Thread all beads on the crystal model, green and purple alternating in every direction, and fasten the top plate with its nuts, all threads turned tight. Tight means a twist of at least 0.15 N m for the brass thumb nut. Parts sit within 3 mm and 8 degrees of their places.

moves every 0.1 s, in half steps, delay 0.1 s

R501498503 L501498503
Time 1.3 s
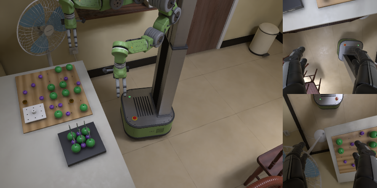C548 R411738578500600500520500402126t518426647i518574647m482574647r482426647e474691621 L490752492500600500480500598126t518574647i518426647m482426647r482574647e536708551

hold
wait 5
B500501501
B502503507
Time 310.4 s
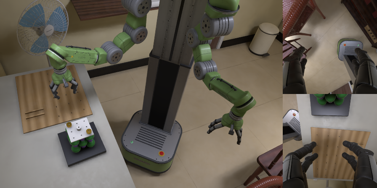C548 R421743467500600500413500451069t518457647i518542647m482542647r482458647e478709511 L624752417500600500407500537126t518574647i518426647m482426647r482574647e601709488

hold
hold
hold
hold
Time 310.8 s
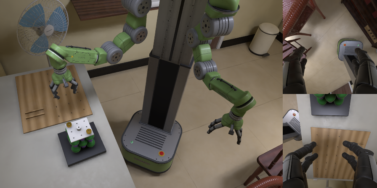C548 R421743467500600500413500451069t518457647i518542647m482542647r482458647e478709511 L624752417500600500407500537126t518574647i518426647m482426647r482574647e601709488

done
